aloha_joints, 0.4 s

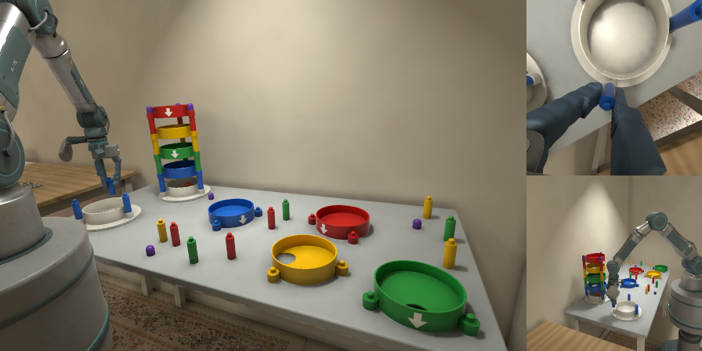R joints -35 40 101 0 39 -3, 492 321 99, 1 0 -100, -62 79 0, 20. Torso joints 94. Base. Camera -180 -664 397, 86 43 -28, 43 -90 -6
[-0.608, 0.690, 1.759, 0.000, 0.683, -0.059, 0.22, 0.094, 0.000, 0.000, 0.000]

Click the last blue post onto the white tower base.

[-0.610, 0.688, 1.770, 0.006, 0.680, -0.064, 0.00, 0.094, 0.000, 0.000, 0.000]
